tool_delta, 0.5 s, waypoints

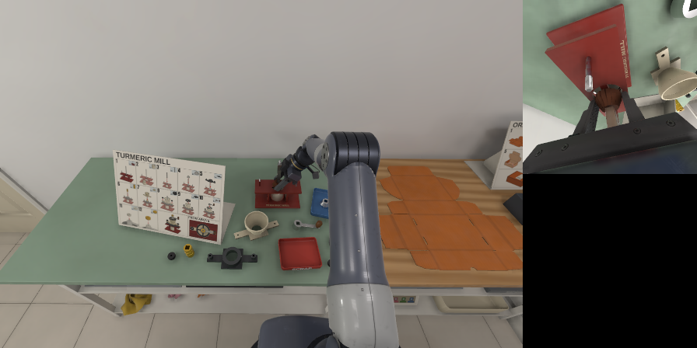R 66 684 619, -53 85 1, -1 0 -100, 44. Base. Camera 781, 0 71 70, 100 0 0

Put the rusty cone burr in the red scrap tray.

R423508370500500500487 B500500500
